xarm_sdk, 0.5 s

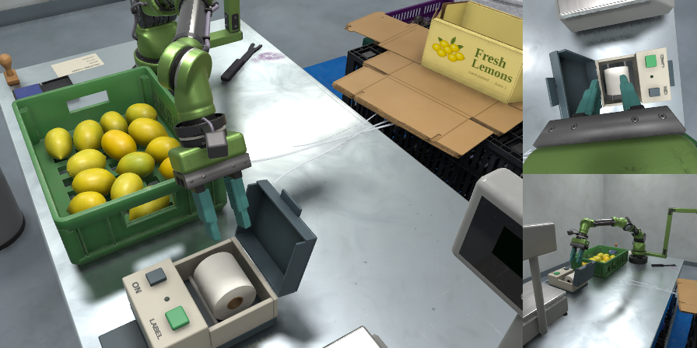R 663 -149 180, 47 -1 -88, 2 -100 2, 36. Camera 1102 -344 701, -65 37 -67, 50 87 0
arm.set_servo_cartesian([663.1, -149.1, 179.5, 178.6, -28.2, 1.7])
arm.set_gripper_position(329)

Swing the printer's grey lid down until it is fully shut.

arm.set_servo_cartesian([665.9, -52.1, 238.7, 171.6, -35.3, 11.1])
arm.set_gripper_position(0)
